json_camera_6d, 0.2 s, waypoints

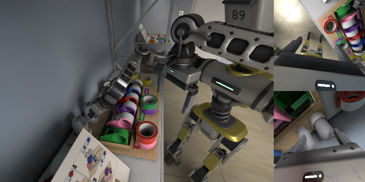R -216 134 601, -63 64 43, -37 23 -90, 92. L 116 24 410, -1 81 59, -50 -52 70, 110. Base. Camera 605, 1 -80 -59
{"right": {"position": [-0.216, 0.134, 0.601], "rotation": [0.680, 0.727, -0.093, -0.374, 0.235, -0.897], "gripper": 0.092}, "left": {"position": [0.116, 0.024, 0.410], "rotation": [-0.867, 0.290, -0.406, -0.499, -0.517, 0.696], "gripper": 0.110}, "base": [0.000, 0.000, 0.000]}

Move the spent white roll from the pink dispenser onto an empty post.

{"right": {"position": [-0.208, 0.125, 0.597], "rotation": [0.664, 0.705, -0.249, -0.472, 0.137, -0.871], "gripper": 0.092}, "left": {"position": [0.116, 0.025, 0.410], "rotation": [-0.866, 0.291, -0.406, -0.499, -0.517, 0.695], "gripper": 0.110}, "base": [0.000, 0.000, 0.000]}
